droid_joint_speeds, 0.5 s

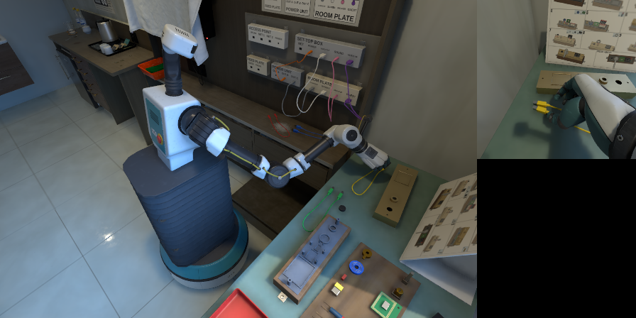R joints 45 37 75 -1 -75 90, 619 -602 856, 57 -1 -82, 0 -100 1, 16, tips 15 25 124, 15 68 125, 6 43 74, -10 40 66, -22 39 59. Torso joints 203. Base. Camera -278 -894 1643, 41 61 -68, 79 -61 -7

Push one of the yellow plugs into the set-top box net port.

[-0.06, -0.06, -0.06, -0.03, 0.10, 0.04, 1.00, 0.003, 0.030, -0.005, 0.004, -0.026, -0.006, 0.000, 0.000, 0.000, 0.000, 0.000, 0.000, 0.000, 0.000, 0.000, 0.000, 0.000, 0.000, 0.000]
